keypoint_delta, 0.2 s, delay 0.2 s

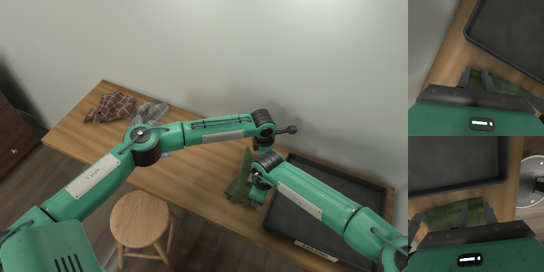R 180 875 392, 1 100 0, -43 0 -90, 37. L 244 878 549, 29 96 -3, -11 1 -99, 28. Base. Camera 927, 0 80 60, 100 0 0

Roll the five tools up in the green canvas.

R510527504 L506521502494501500489503501
